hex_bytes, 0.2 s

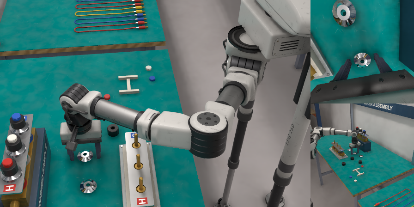R -208 947 814, 0 100 0, -99 0 -10, 67. Base. Camera 959, 0 67 74, 100 0 0

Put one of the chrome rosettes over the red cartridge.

800800800800800800AB5800800800
